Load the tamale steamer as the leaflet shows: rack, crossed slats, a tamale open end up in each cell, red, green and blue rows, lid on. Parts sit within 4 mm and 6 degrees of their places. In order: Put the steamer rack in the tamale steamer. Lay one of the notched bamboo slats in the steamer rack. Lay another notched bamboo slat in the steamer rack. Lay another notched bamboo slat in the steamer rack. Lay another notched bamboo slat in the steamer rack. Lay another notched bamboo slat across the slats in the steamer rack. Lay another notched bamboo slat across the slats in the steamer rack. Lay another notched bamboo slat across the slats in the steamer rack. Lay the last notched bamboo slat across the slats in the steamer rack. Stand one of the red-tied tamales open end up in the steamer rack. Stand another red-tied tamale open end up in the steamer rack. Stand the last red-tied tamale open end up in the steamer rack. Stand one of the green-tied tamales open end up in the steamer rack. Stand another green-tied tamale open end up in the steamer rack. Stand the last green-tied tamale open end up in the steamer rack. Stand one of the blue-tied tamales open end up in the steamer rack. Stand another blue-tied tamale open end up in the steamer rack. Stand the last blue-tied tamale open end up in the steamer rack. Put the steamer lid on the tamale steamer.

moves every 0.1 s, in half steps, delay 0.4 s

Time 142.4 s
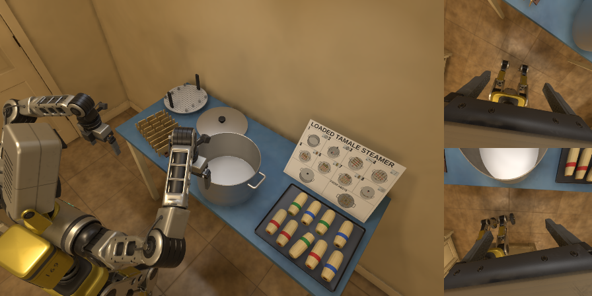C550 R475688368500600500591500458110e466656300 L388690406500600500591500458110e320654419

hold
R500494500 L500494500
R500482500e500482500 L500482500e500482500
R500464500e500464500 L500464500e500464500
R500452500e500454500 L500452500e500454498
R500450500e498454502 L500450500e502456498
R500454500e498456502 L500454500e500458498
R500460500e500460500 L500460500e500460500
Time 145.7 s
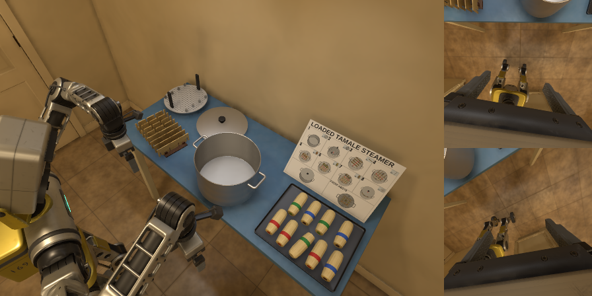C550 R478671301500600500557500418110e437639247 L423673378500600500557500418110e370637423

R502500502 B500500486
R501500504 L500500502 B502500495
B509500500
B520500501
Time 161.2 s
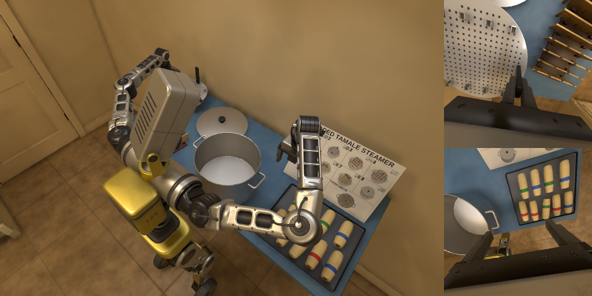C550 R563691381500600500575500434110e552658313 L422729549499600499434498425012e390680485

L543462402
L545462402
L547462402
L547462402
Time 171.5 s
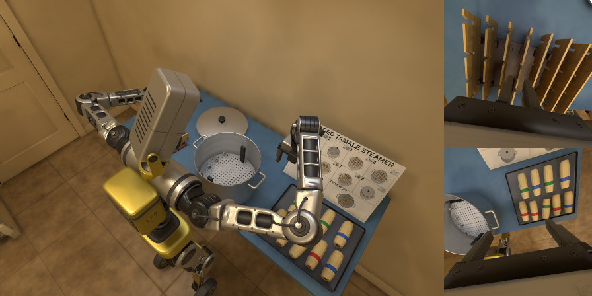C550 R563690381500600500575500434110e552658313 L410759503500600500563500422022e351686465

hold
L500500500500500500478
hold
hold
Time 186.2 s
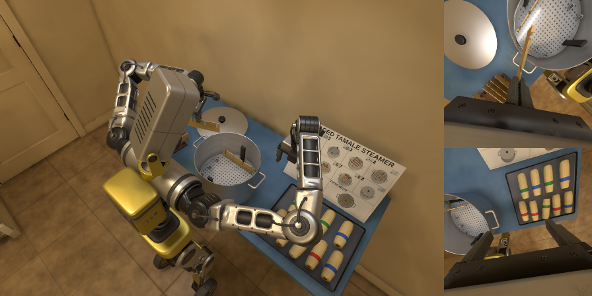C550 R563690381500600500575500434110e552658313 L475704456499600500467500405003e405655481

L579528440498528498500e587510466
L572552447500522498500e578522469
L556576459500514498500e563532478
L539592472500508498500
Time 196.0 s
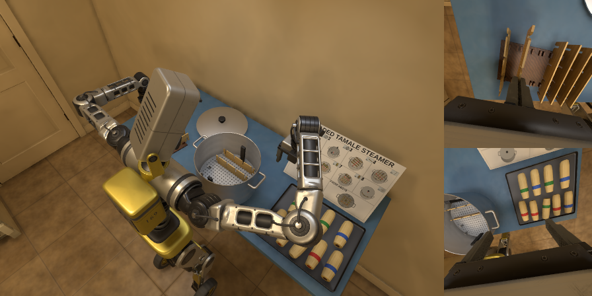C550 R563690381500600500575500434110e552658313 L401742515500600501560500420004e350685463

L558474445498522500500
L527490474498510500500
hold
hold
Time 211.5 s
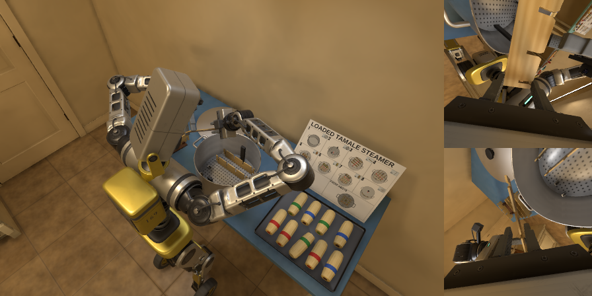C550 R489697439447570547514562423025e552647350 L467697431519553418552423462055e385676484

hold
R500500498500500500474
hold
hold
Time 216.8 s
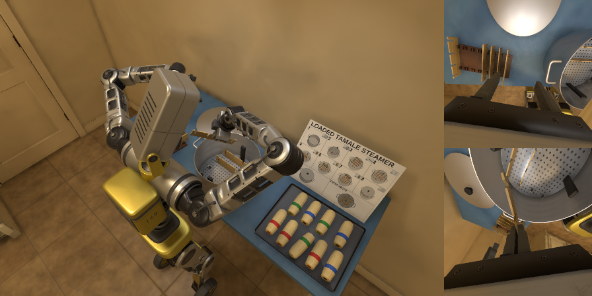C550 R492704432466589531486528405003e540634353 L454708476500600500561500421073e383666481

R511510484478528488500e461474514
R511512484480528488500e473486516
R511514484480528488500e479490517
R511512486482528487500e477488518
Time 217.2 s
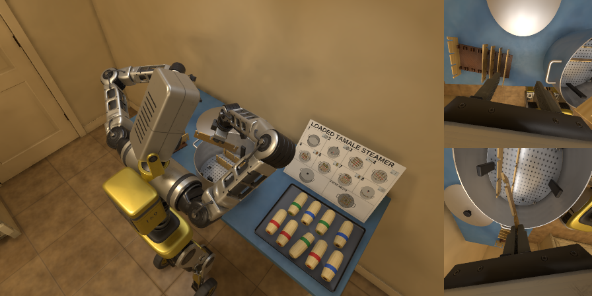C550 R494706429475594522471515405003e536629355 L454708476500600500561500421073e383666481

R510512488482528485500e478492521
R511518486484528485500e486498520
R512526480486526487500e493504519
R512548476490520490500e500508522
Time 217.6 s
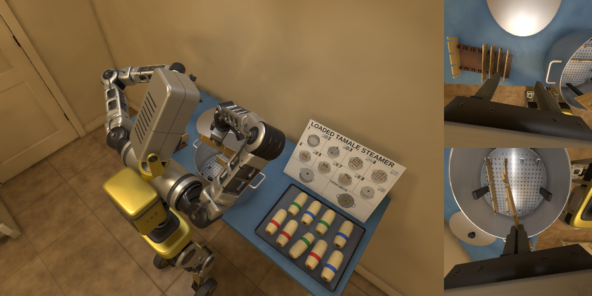C550 R497709426487599511452504412003e529625358 L454708476500600500561500421073e383666481

R512576478e505516529
R509596483e504522539
R505598493500500500500e498526548
R500580498e494524548
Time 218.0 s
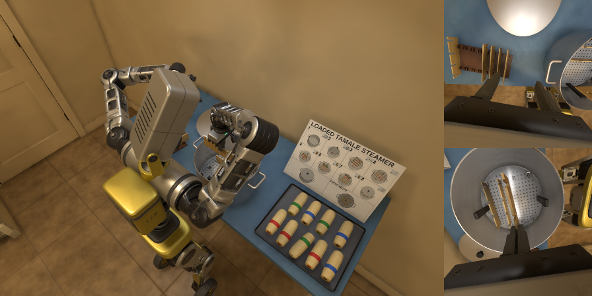C550 R499714422499600501436500423003e526625362 L454708476500600500561500421073e383666481

R500550500e495516532
R500526500e495508517
R500514498
R500506500
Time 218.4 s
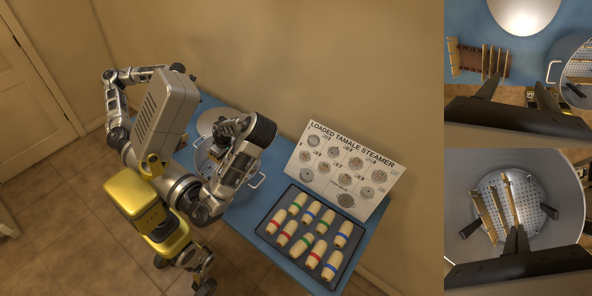C550 R501735419500600500434499425003e526631373 L454708476500600500561500421073e383666481

R500502500
hold
hold
R500516500
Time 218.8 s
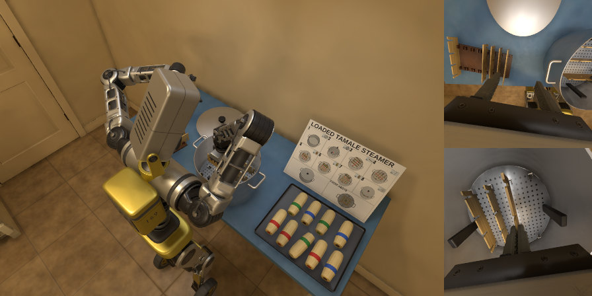C550 R501739419500600500434500425003e525632376 L454708476500600500561500421073e383666481

R500532500
R502536500
R500532500
R500526500
R500518500
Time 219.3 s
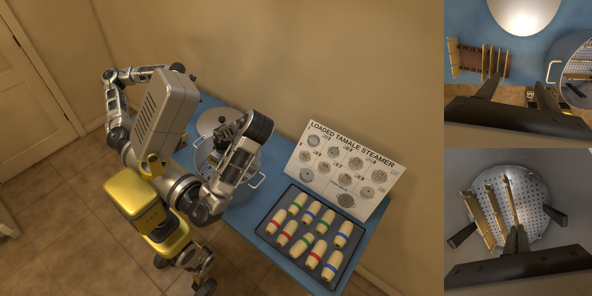C550 R501741419500600500434500425003e525632377 L454708476500600500561500421073e383666481

R500514500
R500514500
R500518500
R500520500e502514512
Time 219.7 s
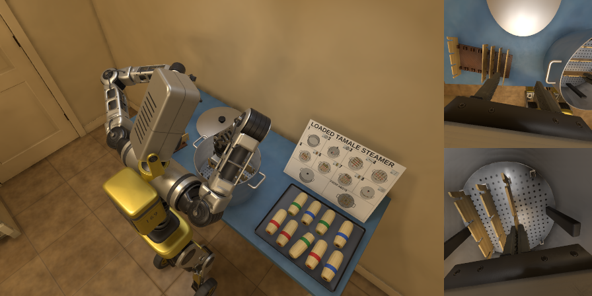C550 R501748419500600500434500425003e524635382 L454708476500600500561500421073e383666481

R500522500e508518512
R500520500e508516512
R500512500e503510507
hold
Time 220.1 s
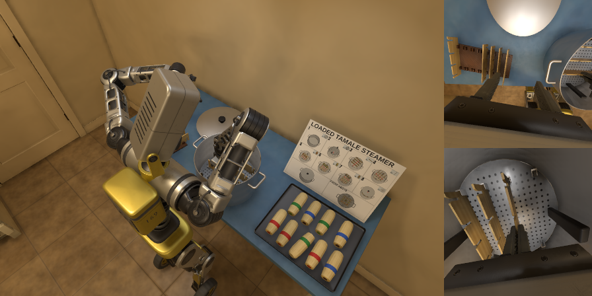C550 R501751419500600500434500425003e523637384 L454708476500600500561500421073e383666481

hold
hold
R500500500500500500511
hold
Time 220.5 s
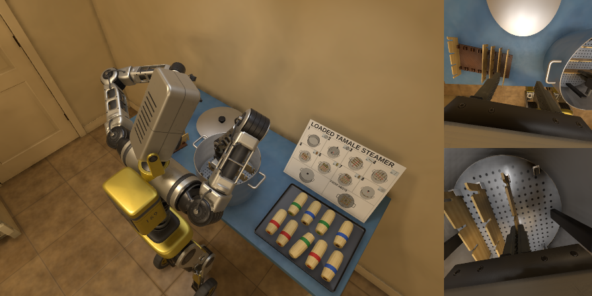C550 R501755419500600500434500425003e524640386 L454708476500600500561500421073e383666481

hold
hold
R500496500 L495502503500500500460
R500478500 L474514520500500500460
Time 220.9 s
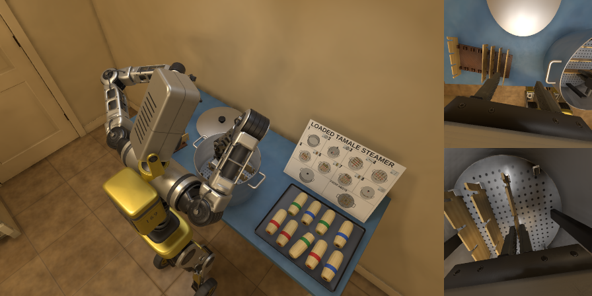C550 R501755419500600500434500425014e524640386 L454708476500600500561500421073e383666481

R502454498 L449530538500500500460
R507428495 L432538551500500500488
R516410491 L428540557
R536408478e544474410 L428542557
R554420467e568498398 L428542557
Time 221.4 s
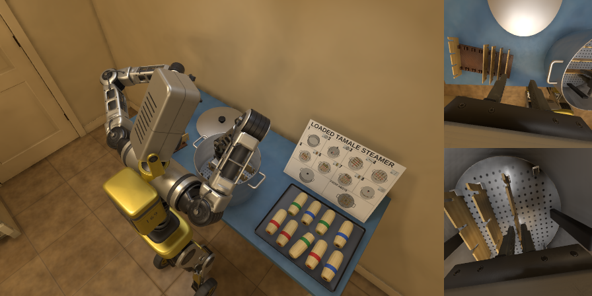C550 R501752419500600500434500425014e526638383 L450710479500600500561500421022e377669480

R570440457e585528393 L427540559502498500500
R584458449e586552389 L427542559
R590472446e576568389 L426542556
R593478445e563576391 L426542556
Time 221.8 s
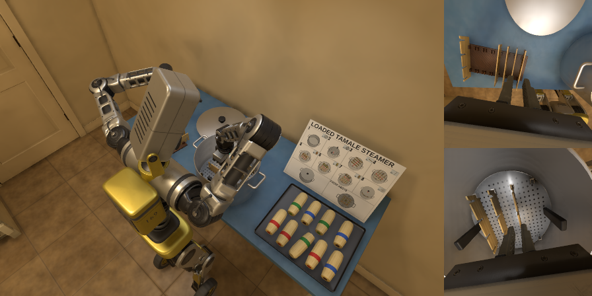C550 R505735416500600500434500425014e531632369 L437718489500600499561499421021e367675476

R593480445e548580399 L427542559
R593480443e530574404 L427540559
R593482443e511556411 L426542556500498502500
R593482445e503550421 L428542557
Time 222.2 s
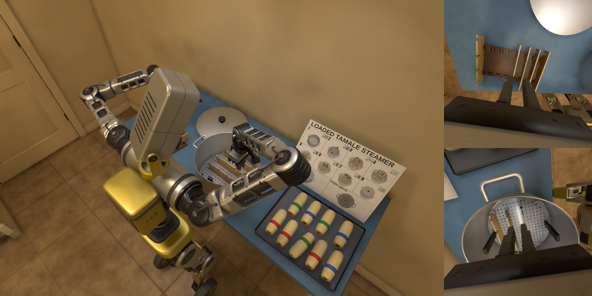C550 R524724405499600501434500425014e552646339 L419728503500600500562500421021e355682468

R593480445e499552433 L432550553502498500500
R593482445 L444558545
R579486453 L465564527
R559488465 L488560512
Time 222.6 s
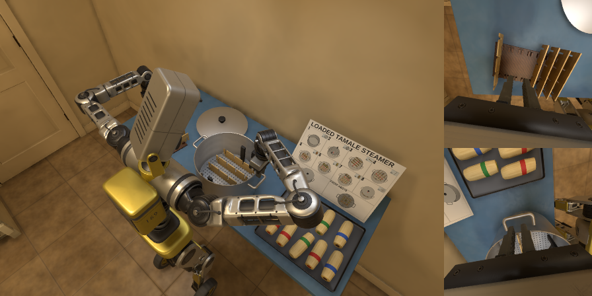C550 R543720393499600501434500425014e555660319 L403737516500600499562499422021e352684465

R534494481 L500542502
R511498494 L502520500
L500506500
R500500500 L500502500
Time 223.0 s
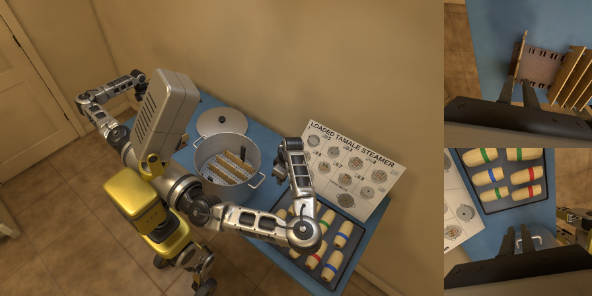C550 R559716383499600501434500425014e554666311 L393748524500600500563500422021e352685465

hold
hold
L500516500
L500532500
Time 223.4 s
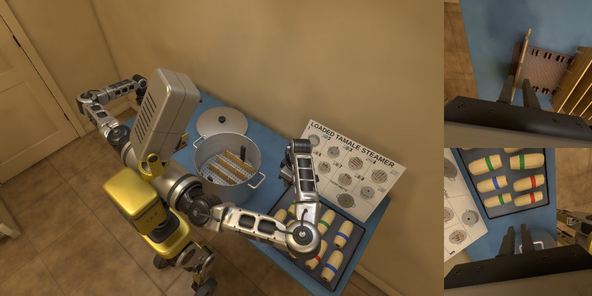C550 R563715380500600500434500425014e554668309 L393754524500600500563500422021e352685466

L500534500
L500528500
L500522500
L500516500
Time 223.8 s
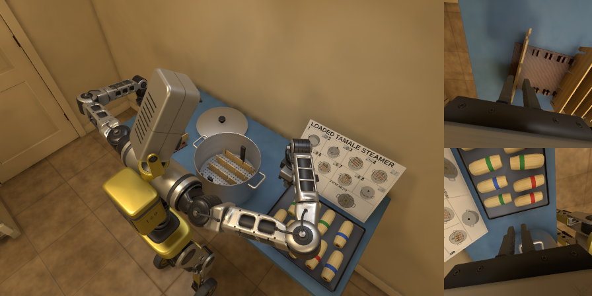C550 R563715380500600500434500425014e554668309 L393756524500600500563500422021e353685466

L500508500
hold
hold
L500500500500500500480
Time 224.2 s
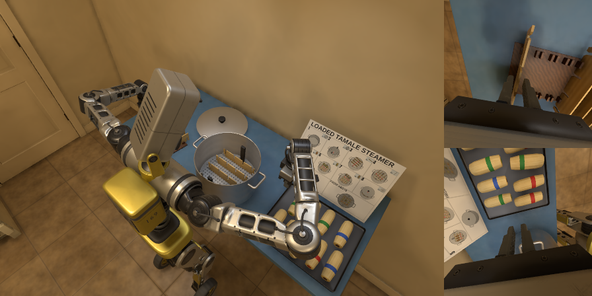C550 R563715380500600500434500425014e554668309 L393762524500600500563500422021e354686467

hold
hold
hold
L500496500
L500476500
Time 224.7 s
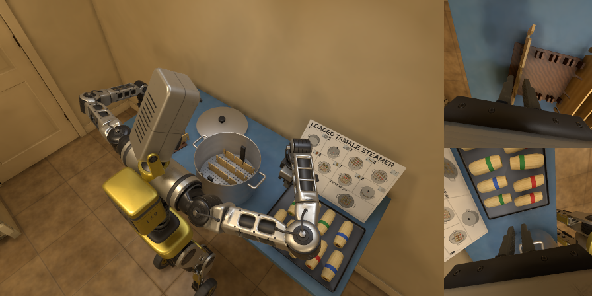C550 R563715380500600500434500425014e554668309 L393763524500600500563500422019e354686467

L500450500
L503422496500502500500
L510402491500506500500
L522396477500512500500
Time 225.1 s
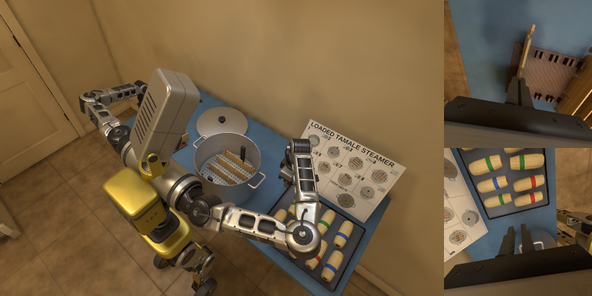C550 R563715380500600500434500425014e554668309 L393762524500600500563500422003e354686467

L537404462498520500500
L552424446498526502500
L564440434498528502500
L573456427500528500500
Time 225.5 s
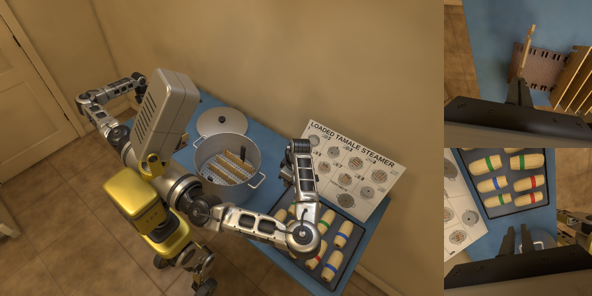C550 R563715380500600500434500425014e554668309 L393747523500600501561500421003e351685465

L576464424500530500500
L576468422498530500500
L576470420498530500500e527482521
L578470420498530500500e534474526
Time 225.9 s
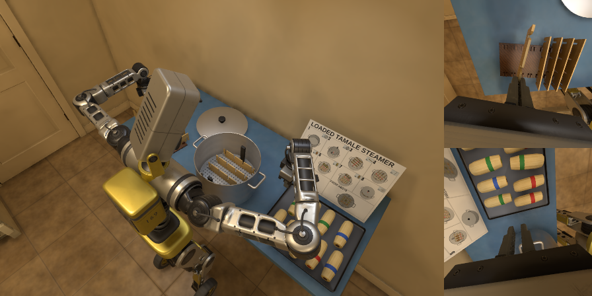C550 R563715380500600500434500425014e554668309 L404730512499600500547500412003e351684464

L578468422498530500500e541466531
L578468422498530500500e551466535
L576470422498530500500
L576470420498530500500
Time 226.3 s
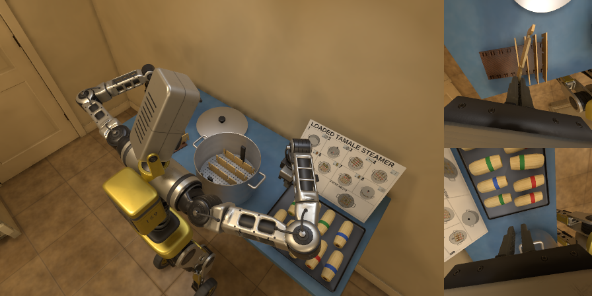C550 R563715380500600500434500425014e554667309 L422721494499600501524501403003e357680470

L578468420498528498500
L576468422498528498500
L576470422498530500500e590452521
L576470422498530500500e597446512
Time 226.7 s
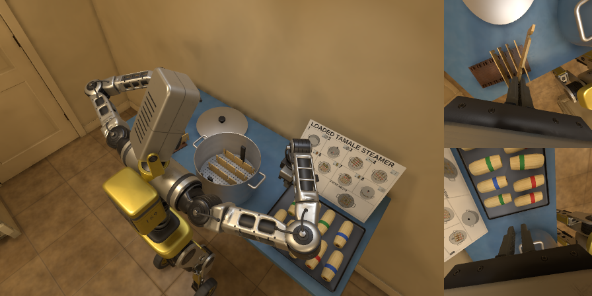C550 R563715380500600500434500425014e554667309 L436715479499600501504501400003e366674475

L576468422498530500500e601450505
L578468422498530498500e604456495
L576468422500528498500e606460487
L576472422500528500500e607462480
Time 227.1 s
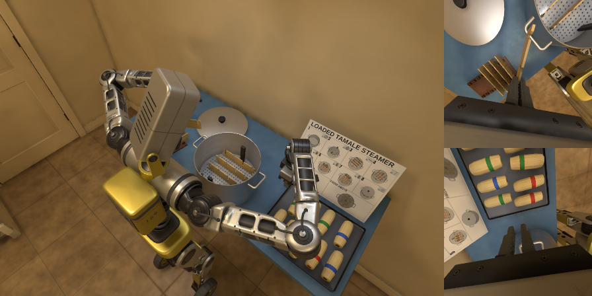C550 R563715380500600500434500425014e554667309 L454708460499600500479500402003e390662482

L576478422498530500500e606468471
L578492420498530498500e603480465
L576508422500528498500e602490460
L571534427500524500500e595504463
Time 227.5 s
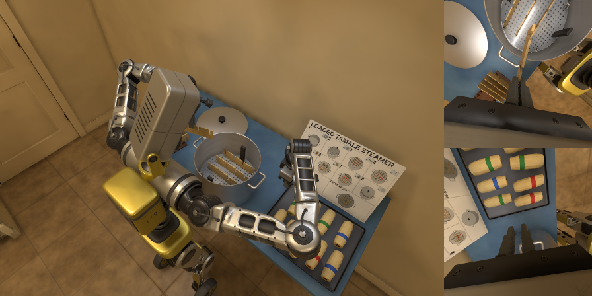C550 R563715380500600500434500425014e554667309 L469702445500600500461500408003e407655480

L564558436498520500500e585518468
L547582451498512498500
L532598467
L517608483500502498500
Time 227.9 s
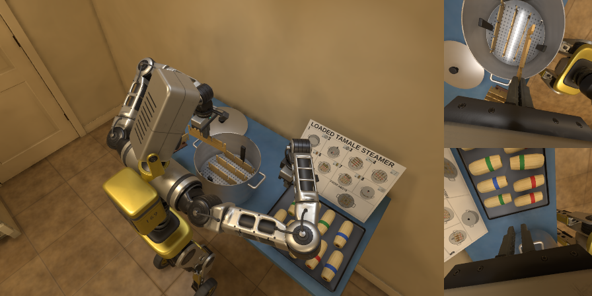C550 R563715380500600500434500425014e554667309 L487700425499600501440500420003e435650471

L510610491e528548501
L504598499e520542501
L500580500e514536502
L498548500
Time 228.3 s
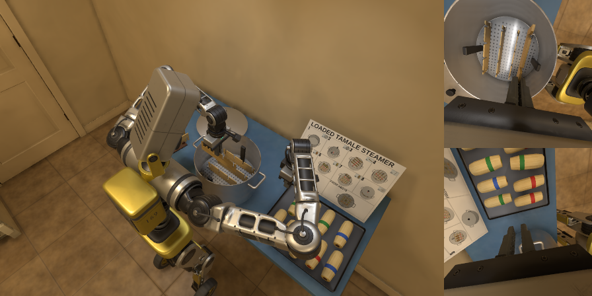C550 R563715380500600500434500425014e554667309 L496719415500600500434500425003e447659467

L500520502
L500506502
hold
hold
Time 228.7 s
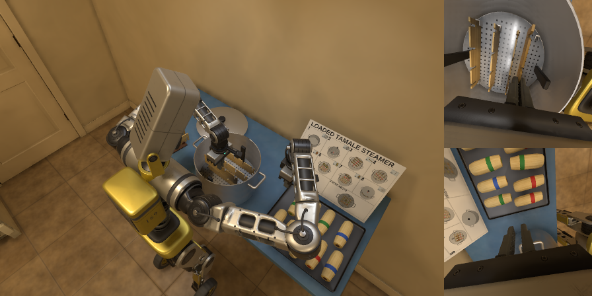C550 R563715380500600500434500425014e554667309 L497737415500600500434500425003e451665467

hold
L490506490
L481514479
L478520474
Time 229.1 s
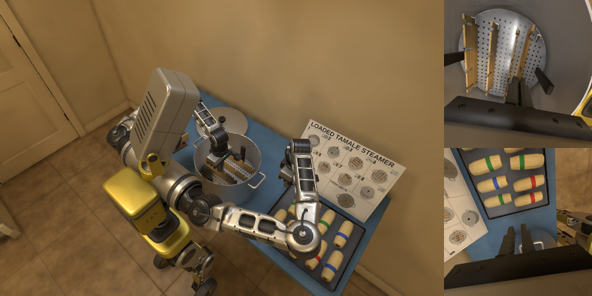C550 R563715380500600500434500425014e554667309 L497740415500600500434500425003e451667467

L478522476
L483526483
L490528490
L497524495
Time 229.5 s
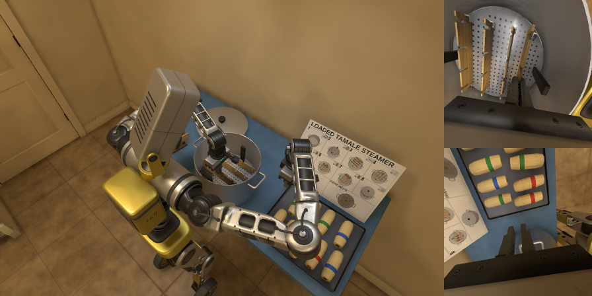C550 R563715380500600500434500425014e554667309 L494742412500600500434500425003e451667467

L498518498
L500514500
L500514500
L500518500
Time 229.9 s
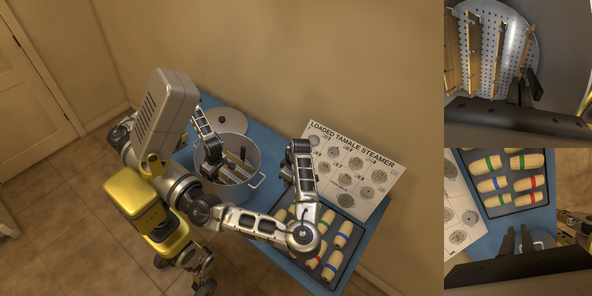C550 R563715380500600500434500425014e554667309 L491747409500600500434500425003e453670466

L500520500
L500520500
L500520500
L500514500e502502498
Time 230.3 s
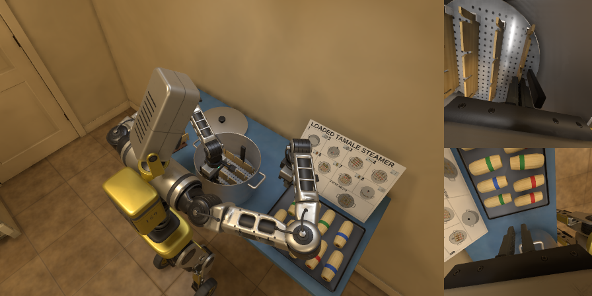C550 R563715380500600500434500425014e554667309 L491751409500600500434500425003e454672466

Le500498500
hold
hold
L500502500500500500511
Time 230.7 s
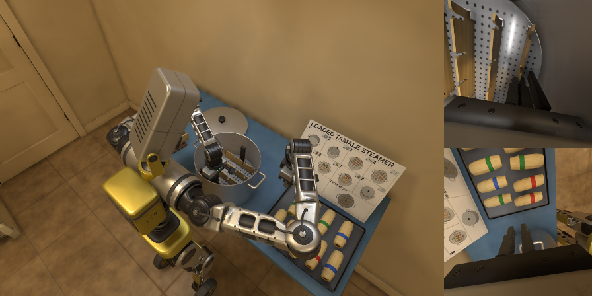C550 R563715380500600500434500425014e554667309 L491755409500600500434500425003e455674466

hold
hold
hold
L500488500
